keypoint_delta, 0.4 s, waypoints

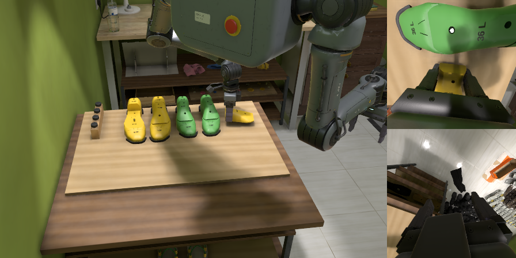R 602 730 1070, 0 100 0, 73 0 -68, 94. L 151 841 1378, 0 100 0, 11 0 99, 57. Base. Camera 892, 0 55 83, 100 1 0

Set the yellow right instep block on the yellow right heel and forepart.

R500500500 L438428504513499488487499514 B500500500
